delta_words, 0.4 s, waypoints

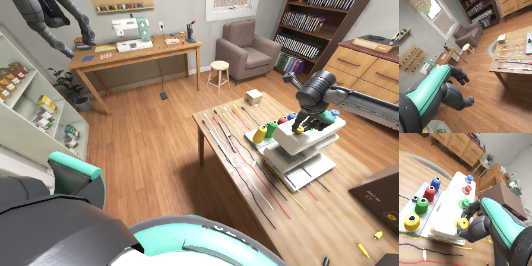R 377 382 335, -1 100 1, 97 0 25, 25, tips 17 24 124, 24 64 125, 6 65 125, -10 43 56, -22 42 51. L -272 98 339, 5 99 13, -34 14 -93, 40, tips 15 -19 125, 24 -74 126, 6 -74 125, -10 -40 66, -21 -40 59. Base. Head 20 48. Camera 645, -1 77 64, 100 2 0

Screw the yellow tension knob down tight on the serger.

R left 1 tipaway 0 open 3t500499500i500503500m500503500r500500500l500500500 L right 0 open 1t500500500i500499500m500500500r500500500l500500500 B500500500
